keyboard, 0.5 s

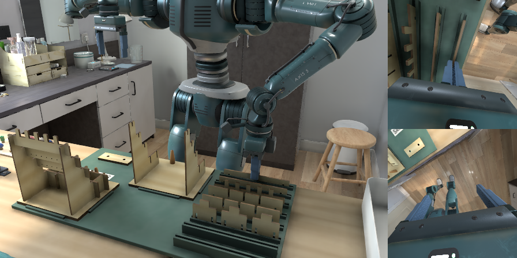R -283 175 1148, 0 100 0, -79 0 61, 110. L 163 449 779, -1 100 1, 38 0 92, 3. Base. Camera 487, 0 38 93, 100 1 0

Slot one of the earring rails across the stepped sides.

L> r32 x3
